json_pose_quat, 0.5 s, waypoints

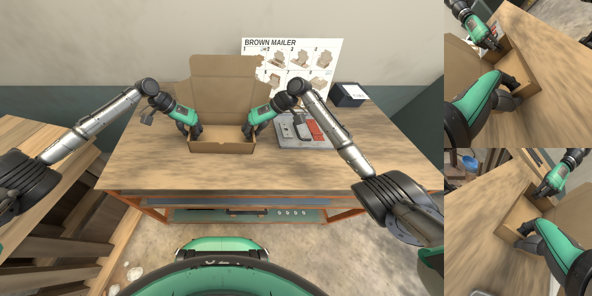R 526 -133 48, 4 -5 -100, 0 100 -5, 5, tips 16 50 124, 24 71 125, 6 70 125, -11 43 55, -22 42 51. L 523 125 49, 4 7 -100, 0 100 7, 6, tips 15 -42 124, 24 -62 125, 6 -63 125, -10 -42 56, -22 -41 51. Base. Head 0 46. Camera 138 -1 494, 59 0 -81, 0 -100 0
{"right": {"position": [0.526, -0.133, 0.048], "rotation": [0.019, -0.001, 0.999, -0.027], "gripper": 0.005, "thumb": [0.016, 0.050, 0.124], "index": [0.024, 0.071, 0.125], "middle": [0.006, 0.070, 0.125], "ring": [-0.011, 0.043, 0.055], "little": [-0.022, 0.042, 0.051]}, "left": {"position": [0.523, 0.125, 0.049], "rotation": [0.018, 0.000, 0.999, 0.033], "gripper": 0.006, "thumb": [0.015, -0.042, 0.124], "index": [0.024, -0.062, 0.125], "middle": [0.006, -0.063, 0.125], "ring": [-0.010, -0.042, 0.056], "little": [-0.022, -0.041, 0.051]}, "base": [0.000, 0.000, 0.000], "head": [0.000, 0.803]}

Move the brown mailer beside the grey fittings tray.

{"right": {"position": [0.525, -0.133, 0.046], "rotation": [0.016, 0.000, 0.999, -0.028], "gripper": 0.000, "thumb": [0.016, 0.059, 0.121], "index": [0.023, 0.065, 0.124], "middle": [0.006, 0.065, 0.123]}, "left": {"position": [0.523, 0.126, 0.049], "rotation": [0.018, 0.000, 0.999, 0.032], "gripper": 0.000, "thumb": [0.016, -0.050, 0.120], "index": [0.023, -0.057, 0.123], "middle": [0.006, -0.058, 0.123], "little": [-0.021, -0.041, 0.052]}, "base": [0.037, -0.038, 0.003], "head": [0.002, 0.804]}
